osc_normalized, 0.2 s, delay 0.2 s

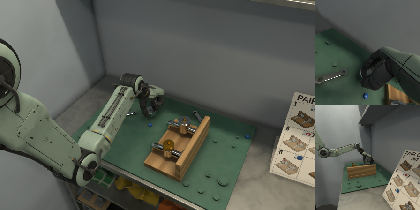R 642 151 43, 0 0 -100, 100 10 0, 41, tips 19 25 148, 31 86 150, 8 85 150, -13 49 74. Base. Camera 7 -443 841, 56 49 -66, 64 -77 -3

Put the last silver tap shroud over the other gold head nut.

[0.000, 0.000, 0.000, 0.000, 0.000, 0.000, 0.54, 0.000, 0.000, 0.000, 0.000, 0.000, 0.000, 0.000, 0.000, 0.000, 0.000, 0.006, -0.011, 0.000, 0.000, 0.000]
